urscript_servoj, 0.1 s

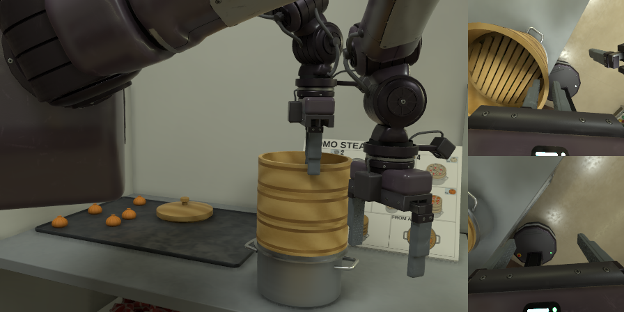R joints 114 39 -117 106 -74 15 155, 473 -178 182, 0 0 -100, 0 -100 0, 110. L joints 126 9 -114 94 -70 34 -31, 468 3 272, 0 0 -100, -41 -91 0, 22. Torso joints 765. Base. Camera 61 -628 400, 37 92 -15, 93 -38 1
servoj([1.9892, 0.6788, -2.0424, 1.8458, -1.2899, 0.2541, 2.6974]) # right
rq_move(0) # right
servoj([2.1948, 0.1640, -1.9887, 1.6364, -1.2277, 0.5892, -0.5459]) # left
rq_move(204) # left
set_torso([0.765])
set_base([0.000, 0.000, 0.0000])

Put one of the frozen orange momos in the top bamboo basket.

servoj([1.9883, 0.6784, -2.0426, 1.8459, -1.2892, 0.2531, 2.6980]) # right
servoj([2.2765, 0.1820, -2.0038, 1.6517, -1.2304, 0.6634, -0.5592]) # left
rq_move(137) # left
